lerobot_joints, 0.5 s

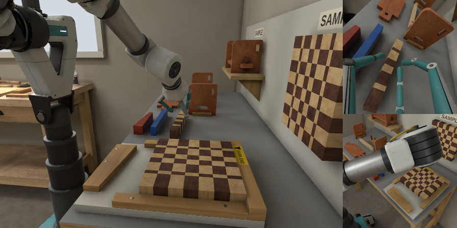R joints 114 26 -128 119 118 -10 60, 491 138 75, 0 74 -67, 100 4 5, 34, tips 0 -49 200, 9 5 199, -10 6 200. Torso joints 364. Camera 682 -630 324, -28 91 -31, 95 30 -1
{"j1.pos": 113.8, "j2.pos": 25.9, "j3.pos": -128.3, "j4.pos": 119.0, "j5.pos": 118.5, "j6.pos": -9.5, "j7.pos": 59.6, "grip.pos": 20, "thumb_x.pos": 0.0, "thumb_y.pos": -48.9, "thumb_z.pos": 199.9, "index_x.pos": 9.3, "index_y.pos": 5.4, "index_z.pos": 199.5, "middle_x.pos": -9.8, "middle_y.pos": 5.6, "middle_z.pos": 199.5, "t1.pos": 364.2}

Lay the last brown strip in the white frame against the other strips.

{"j1.pos": 110.0, "j2.pos": 23.7, "j3.pos": -131.3, "j4.pos": 116.7, "j5.pos": 116.2, "j6.pos": -5.7, "j7.pos": 58.7, "grip.pos": 20, "thumb_x.pos": 0.0, "thumb_y.pos": -48.3, "thumb_z.pos": 200.2, "index_x.pos": 9.0, "index_y.pos": 5.7, "index_z.pos": 199.0, "middle_x.pos": -9.4, "middle_y.pos": 6.3, "middle_z.pos": 199.4, "t1.pos": 364.2}
